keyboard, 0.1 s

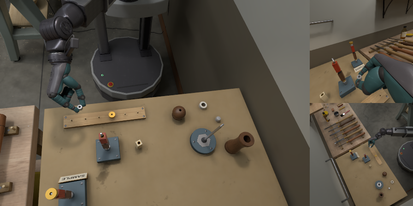R -173 568 260, 60 67 -43, -58 0 -82, 0, tips 15 36 121, 16 61 122, 7 32 72, -8 28 66, -17 31 57. Base. Camera 1616, 10 89 44, 99 -11 0

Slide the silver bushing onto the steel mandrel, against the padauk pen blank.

> d7 r18 s10 q1 middle 0 1 -2 ring 0 0 -1
